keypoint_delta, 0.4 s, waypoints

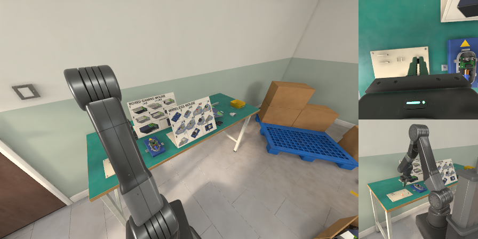R -338 610 574, -19 94 28, 83 0 56, 6. Base. Head -20 34. Camera 687, 0 57 82, 100 0 0

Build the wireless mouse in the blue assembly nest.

R571478518505499503496500497 B500500500
